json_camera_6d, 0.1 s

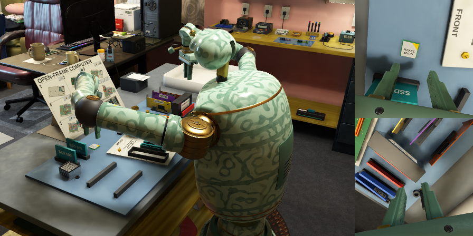R 50 -202 1763, -2 90 44, -43 -40 81, 26. L -334 61 1432, -1 90 43, 88 21 -43, 46. Base. Camera 1595, 2 -90 -44
{"right": {"position": [0.050, -0.202, 1.763], "rotation": [-0.905, 0.172, -0.390, -0.426, -0.400, 0.812], "gripper": 0.026}, "left": {"position": [-0.334, 0.061, 1.432], "rotation": [0.474, -0.375, 0.797, 0.881, 0.207, -0.426], "gripper": 0.046}, "base": [0.000, 0.000, 0.000]}

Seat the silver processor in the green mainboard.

{"right": {"position": [0.052, -0.200, 1.764], "rotation": [-0.905, 0.177, -0.388, -0.426, -0.400, 0.812], "gripper": 0.026}, "left": {"position": [-0.335, 0.081, 1.464], "rotation": [0.471, -0.380, 0.796, 0.882, 0.213, -0.420], "gripper": 0.046}, "base": [0.000, 0.000, 0.000]}
